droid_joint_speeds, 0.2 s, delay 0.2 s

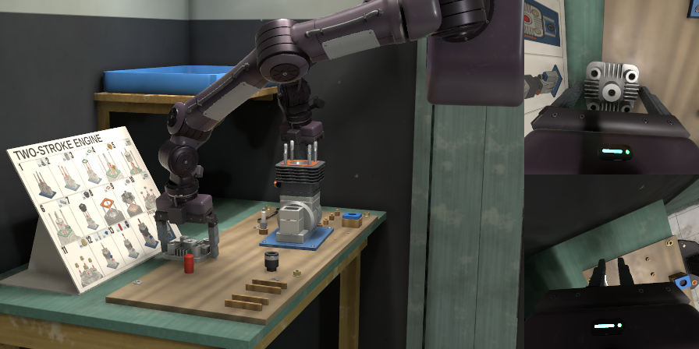R joints 100 40 -134 76 -69 6 -127, 515 -400 134, -9 -28 -96, -95 31 0, 22. L joints 77 9 -124 38 -48 28 -140, 613 130 28, -1 -21 -98, -100 2 0, 106. Torso joints 809. Base. Camera -92 1596 475, 34 -92 -17, -94 -35 0

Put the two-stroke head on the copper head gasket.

[0.00, 0.00, 0.00, 0.00, 0.00, 0.00, 0.00, 0.80, 0.00, -0.02, -0.01, -0.03, 0.00, 0.02, 0.00, 0.27, 0.000, 0.000, 0.000, 0.00]
